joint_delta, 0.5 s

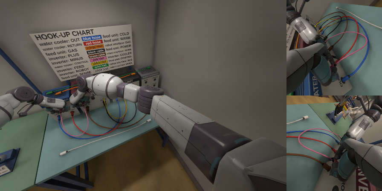R joints 77 -7 -76 51 80 -56 -61, 748 329 122, 30 0 -95, -25 97 -8, 3, tips 25 41 133, 27 72 136, 9 56 78. L joints 62 63 -60 82 93 -58 -73, 711 474 122, 23 24 -94, -24 95 19, 2, tips 27 -41 133, 27 -71 135, 9 -56 79. Torso joints 553. Base. Camera 129 -17 737, 70 -15 -69, -21 -98 0

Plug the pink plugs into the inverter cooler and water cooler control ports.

R506495490486517507491497t502517492i503484491m500500500 L503494500490500497495498t502481491i504519488m500500500 B500500500
